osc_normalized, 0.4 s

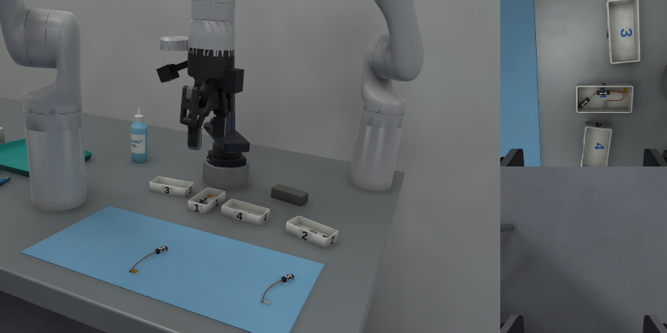R 486 -569 221, 0 0 -100, 0 -100 0, 85. L 151 -80 144, 0 0 -100, -76 65 0, 85. Camera 867 -252 344, -89 32 -32, 31 95 7

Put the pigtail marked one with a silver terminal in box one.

done
